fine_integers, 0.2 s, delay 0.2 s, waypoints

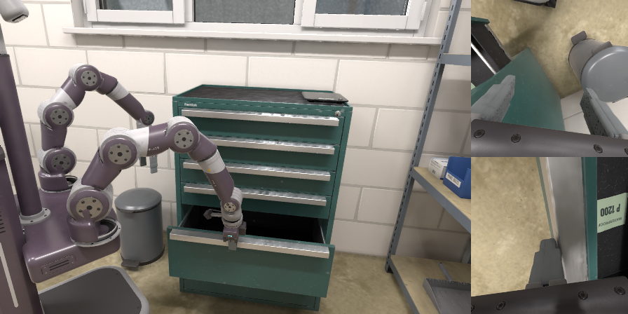R 472 -308 484, 19 15 -97, 74 63 24, 0. L 404 194 647, 0 0 -100, 0 100 0, 94. Camera -131 -969 1153, 63 70 -34, 75 -66 3
47246,-30752,48447,12709,27343,3347,0,40445,19448,64741,-14,31398,-21,9389

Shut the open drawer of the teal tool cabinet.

55541,-23874,48143,11857,25494,7256,0,40484,19511,64771,-12,31271,-8,9389
